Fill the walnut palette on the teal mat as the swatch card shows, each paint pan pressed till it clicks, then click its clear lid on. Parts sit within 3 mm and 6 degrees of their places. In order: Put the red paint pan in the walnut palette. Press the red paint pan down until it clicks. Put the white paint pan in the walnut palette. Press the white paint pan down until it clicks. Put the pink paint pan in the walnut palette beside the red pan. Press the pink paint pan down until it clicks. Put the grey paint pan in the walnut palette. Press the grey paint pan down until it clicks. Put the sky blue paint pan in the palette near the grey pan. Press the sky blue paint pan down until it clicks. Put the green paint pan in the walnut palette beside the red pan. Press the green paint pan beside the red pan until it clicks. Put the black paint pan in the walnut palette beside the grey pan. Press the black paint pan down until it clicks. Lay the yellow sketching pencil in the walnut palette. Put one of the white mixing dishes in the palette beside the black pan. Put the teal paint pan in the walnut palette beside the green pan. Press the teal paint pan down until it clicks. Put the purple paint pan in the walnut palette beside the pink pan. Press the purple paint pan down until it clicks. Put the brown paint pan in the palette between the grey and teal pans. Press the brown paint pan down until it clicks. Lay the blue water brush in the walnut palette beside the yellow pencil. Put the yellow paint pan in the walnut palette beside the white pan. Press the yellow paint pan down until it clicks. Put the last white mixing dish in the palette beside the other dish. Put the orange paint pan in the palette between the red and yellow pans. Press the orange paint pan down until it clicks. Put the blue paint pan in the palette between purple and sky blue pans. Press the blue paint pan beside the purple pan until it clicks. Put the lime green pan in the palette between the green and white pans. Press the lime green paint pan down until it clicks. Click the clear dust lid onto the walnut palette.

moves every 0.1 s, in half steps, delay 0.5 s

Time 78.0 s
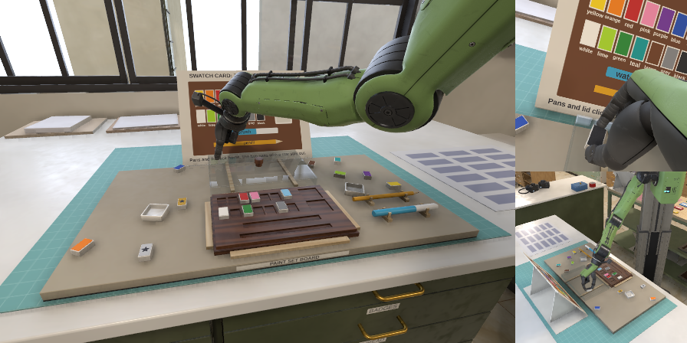C526 R472566412471595510502490599014t516527625i515567625m506545563r490543556e542513334

R575510412492488504500
R576508410489488504500
R579510410485486503500
R579510413482486500500
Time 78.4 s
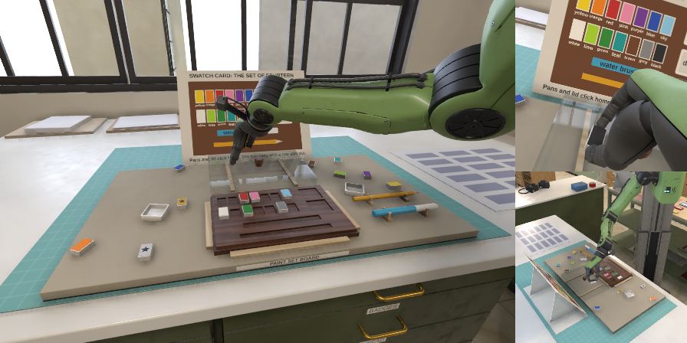C526 R486564399466593513499485599014t516527625i515567625m506545563r490543556e567514330

R575518422477486502500
R564524434473486504500
R541518458482490503500
R518506481492496501500
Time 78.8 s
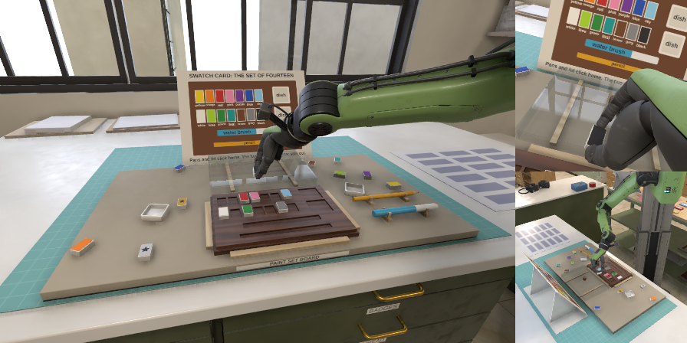C526 R501565382462592507491489599014t516527625i515567625m506545563r490543556e589504330

hold
hold
R503510500
R504520498
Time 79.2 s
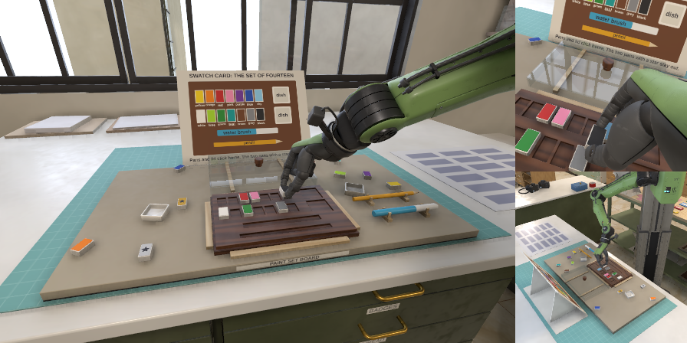C526 R515569366461591490482503598014t516527625i515567625m506545563r490543556e602487334

R503522497
R500516497502500501500
R499508502
R500504506
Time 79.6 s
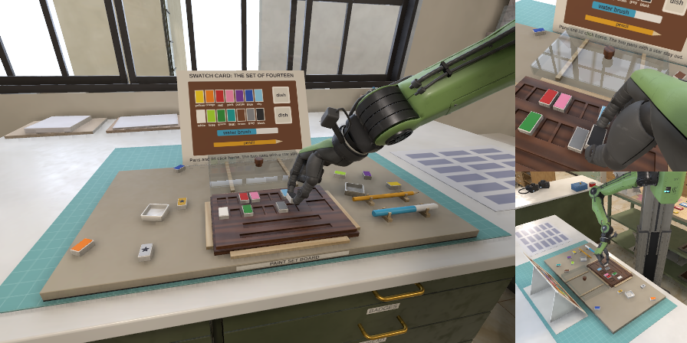C526 R518570363461591486480507598014t516527625i515567625m506545563r490543556e603484336

R502500507
R503500505
hold
R502500501500502500500
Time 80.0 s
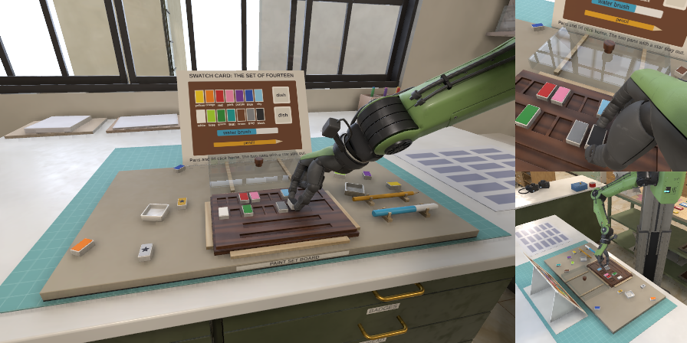C526 R518573363460591486480506598014t516527625i515567625m506545563r490543556e603489331

hold
hold
Rt500511497i501490498
Rt500504499i500497499
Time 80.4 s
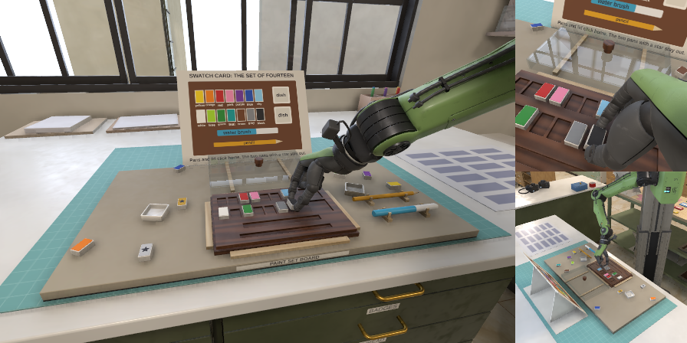C526 R518574364460591486480506598014t516527625i516567625m506545563r490543556e603489331

Rt500499500i500501500
Rt500498500i500502500
Rt500497500i500503500
Rt500497500i500504500
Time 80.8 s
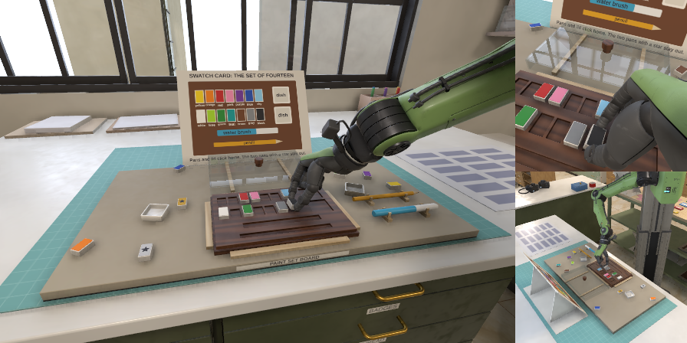C526 R518574364460591486481506598014t516527625i516567625m506545563r490543556e603489331

Rt500497500i500502500
Rt500497500i500501500m500499502r500499502
R500498500i500501500
R500486500
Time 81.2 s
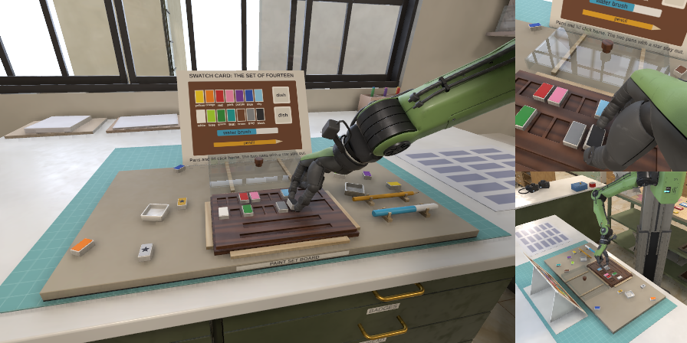C526 R519574364460591486481506598018t516524625i516568625m506545563r490543556e603489331

R498474496497500500500m500500501
R499474473489500504500m500500503r500499503
R502486452482502509500t500501500m500500506r500499505
R504502459485500508500m500500506r500499506
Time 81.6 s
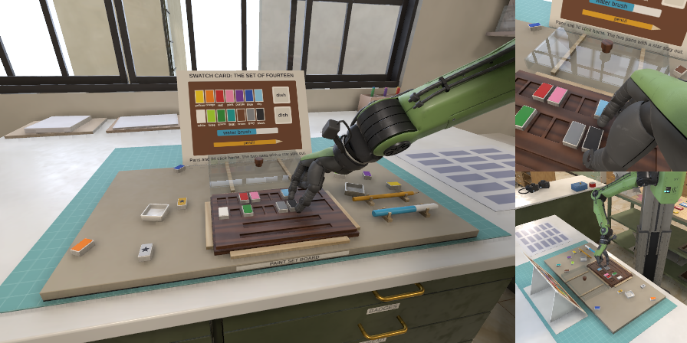C526 R519574364460591486481506598022t516521625i516570625m506544564r490542557e603489331

R504512483495500506500t499501499m500500506r500499505
R504520498i499501500m500499503
R503524503500500503500t499500500m500500502r500500502
R503520500m500500501
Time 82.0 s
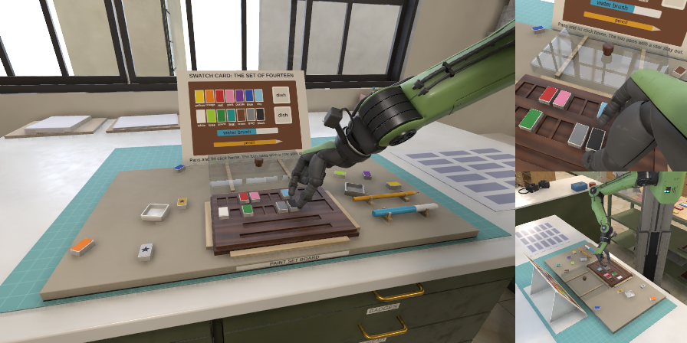C526 R518570361459589482481511598023t516520625i516571625m506544566r490541559e603483336

R505512497
R505490497497500495500i499506502
R504470498495502490500i498507503
R501470498
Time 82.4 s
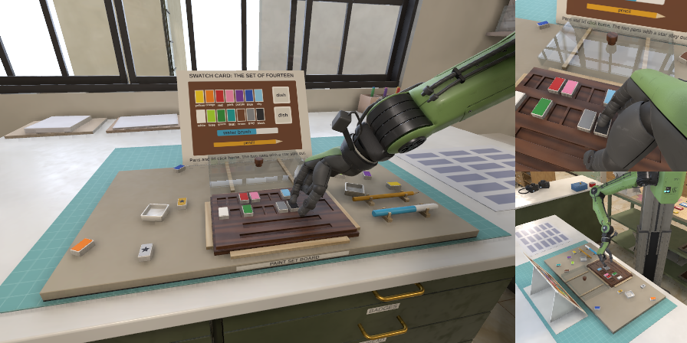C526 R519572357455587479481514597020t515521624i516570625m506543573r490540565e605484333

Ri500499500
hold
hold
Rm500500501
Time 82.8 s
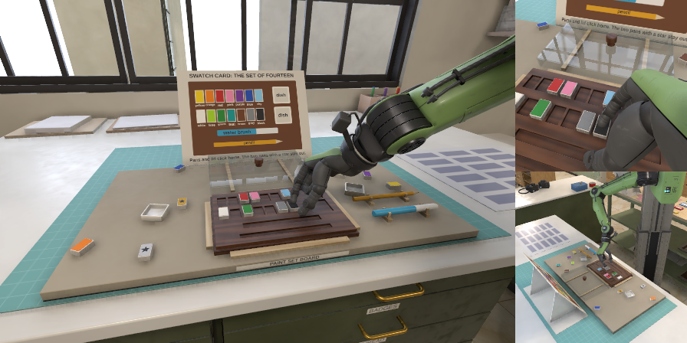C526 R519571358456587479481514597022t515521625i515572625m506543574r490540566e605485333

hold
R499500502
hold
hold
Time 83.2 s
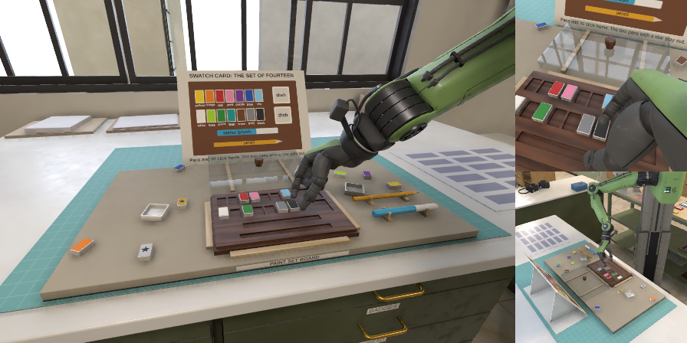C526 R519568357458588478482515597022t515521625i515573626m506543574r490540566e603478339

B500500495
B500500482
B500500463
R503500500 B500500447
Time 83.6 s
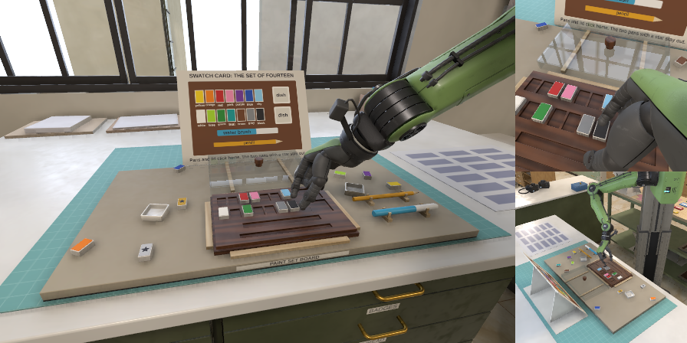C526 R519568357458588478482516597022t515521625i515573626m506543574r490540566e603478339

B500500437
R503500500 B500500435
B500500440
B500500452
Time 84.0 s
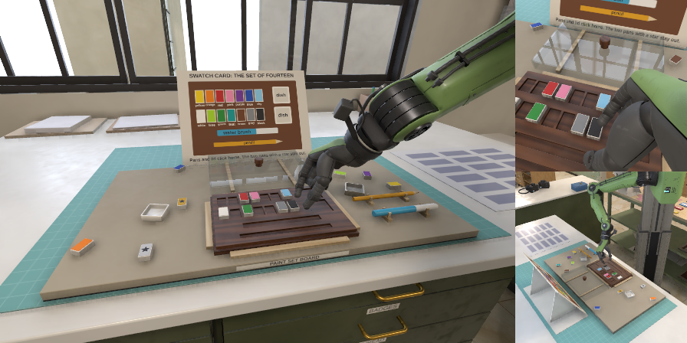C526 R522568358457588479485516598022t515521625i515573626m506543574r490540566e605478338

B500500471
hold
R497500500
hold
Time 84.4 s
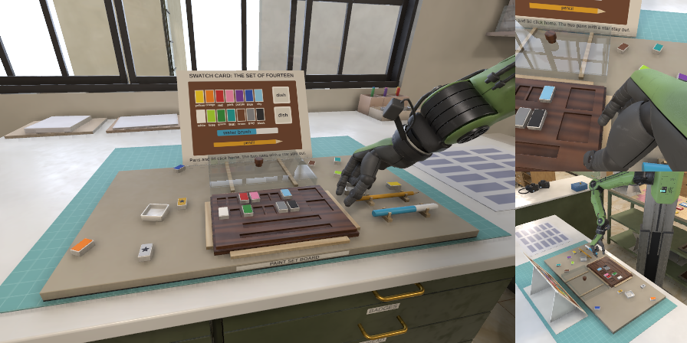C526 R545568361454588487502516599022t515521625i515573626m506543574r490540566e621478327

hold
hold
hold
R514494514503490490500t500506500i500493500
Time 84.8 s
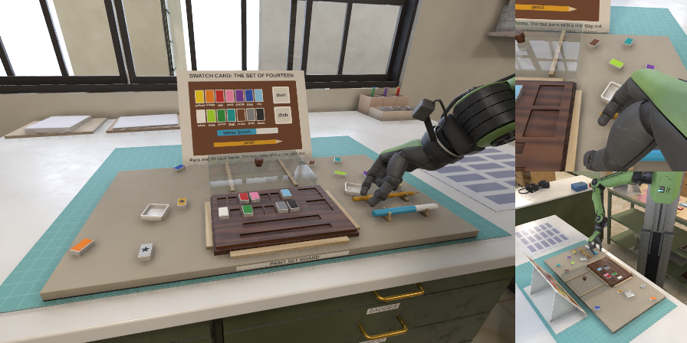C526 R554568360453588491510516598022t515521625i515573626m506543574r490540566e630478319

R529490530505478478500
R548498551505472473500t500506500i500493500
R565512563508474472500t500504499i500495499
R572524564511472478500t501512497i502487496m500500498r500500498
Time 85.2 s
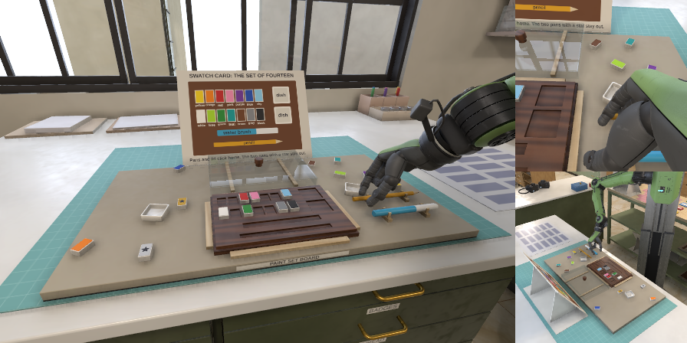C526 R554568361453588491509515598022t515521625i515573626m506543574r490540566e629478319

R568530553512472486500t500502500i500499500m500501500r500500501
R548536530511480499500r500500501
R523540509512490508500m500500501
R503528500
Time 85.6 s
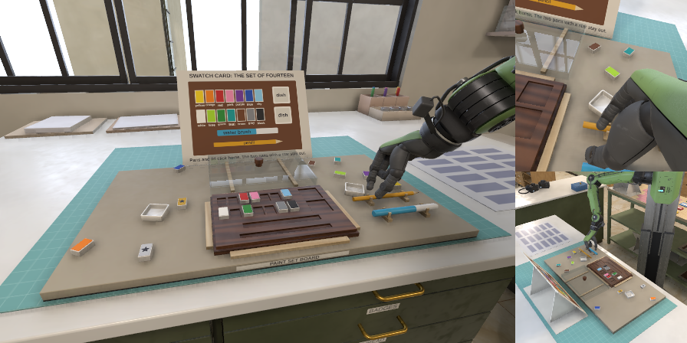C526 R561568368468594488497512599013t515527625i515566626m506543574r490540566e626468329

hold
hold
R499502502500500500500
hold
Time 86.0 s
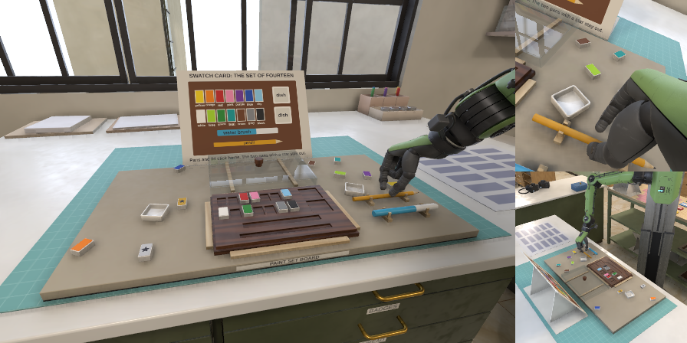C526 R574574377476597491481505598008t515531624i516563625m506544574r490540566e627470328

hold
hold
hold
R498498499
